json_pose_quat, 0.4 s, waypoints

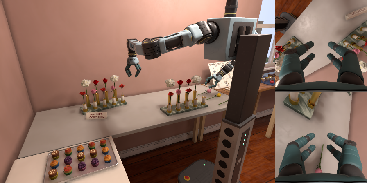R 330 -339 938, 40 61 -69, 84 7 54, 31, tips 19 -24 131, 19 24 131, -19 24 131, -19 -24 131. L 491 397 1136, 0 0 -100, 81 59 0, 35, tips 18 25 131, 19 -26 131, -19 -25 131, -19 26 131. Base. Camera -483 1040 1442, 77 -53 -35, -58 -81 -3
{"right": {"position": [0.330, -0.339, 0.938], "rotation": [0.027, -0.557, -0.731, -0.393], "gripper": 0.031, "thumb": [0.019, -0.024, 0.131], "index": [0.019, 0.024, 0.131], "middle": [-0.019, 0.024, 0.131], "ring": [-0.019, -0.024, 0.131]}, "left": {"position": [0.491, 0.397, 1.136], "rotation": [0.000, 0.454, 0.891, -0.001], "gripper": 0.035, "thumb": [0.018, 0.025, 0.131], "index": [0.019, -0.026, 0.131], "middle": [-0.019, -0.025, 0.131], "ring": [-0.019, 0.026, 0.131]}, "base": [0.000, 0.000, 0.000]}

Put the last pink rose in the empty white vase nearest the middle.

{"right": {"position": [0.383, -0.394, 0.884], "rotation": [0.043, -0.659, -0.654, -0.368]}, "left": {"position": [0.491, 0.397, 1.135], "thumb": [0.018, 0.026, 0.131]}}
